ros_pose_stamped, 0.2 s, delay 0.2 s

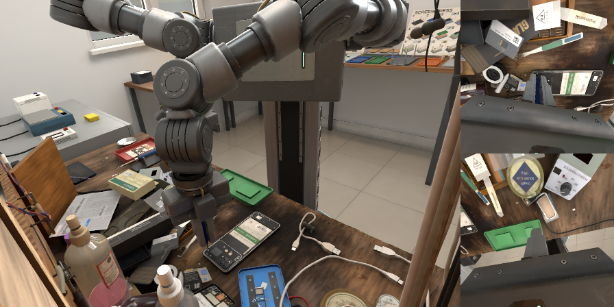R 367 -140 92, 0 0 -100, -42 -91 0, 0. L 587 -32 43, 0 0 -100, -78 62 0, 8. Base. Camera 915 199 425, -80 -38 -47, -37 92 -11
right_pose: {position: {x: 0.3669, y: -0.1401, z: 0.0921}, orientation: {x: 0.976, y: -0.216, z: 0.001, w: 0.001}}
right_gripper: {position: 0.0000}
left_pose: {position: {x: 0.5870, y: -0.0322, z: 0.0430}, orientation: {x: -0.435, y: 0.900, z: 0.000, w: 0.002}}
left_gripper: {position: 0.0083}
base: {forward: 0.0000, left: 0.0000, turn_left: 0.000}

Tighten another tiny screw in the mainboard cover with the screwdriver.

right_pose: {position: {x: 0.3673, y: -0.1399, z: 0.0920}, orientation: {x: 0.976, y: -0.216, z: 0.001, w: 0.001}}
left_pose: {position: {x: 0.5872, y: -0.0322, z: 0.0448}, orientation: {x: -0.449, y: 0.893, z: 0.002, w: -0.001}}
left_gripper: {position: 0.0002}
